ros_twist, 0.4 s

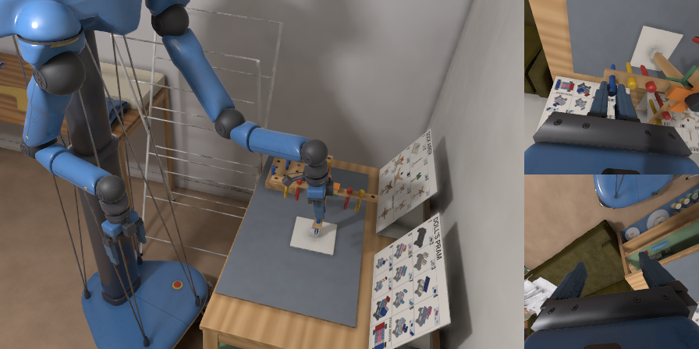R 223 -236 973, 14 -2 -99, 14 99 0, 94. L 685 114 1075, 20 7 -98, -26 97 2, 18. Base. Camera 927 -877 2004, -32 71 -63, 88 46 7

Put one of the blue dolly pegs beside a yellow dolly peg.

right_twist: {linear: {x: 0.000, y: 0.000, z: 0.000}, angular: {x: 0.00, y: 0.00, z: 0.00}}
right_gripper: {position: 0.094}
left_twist: {linear: {x: -0.001, y: 0.002, z: -0.066}, angular: {x: 0.00, y: 0.00, z: 0.00}}
left_gripper: {position: 0.000}
cmd_vel: {linear: {x: 0.000, y: 0.000}, angular: {z: 0.000}}
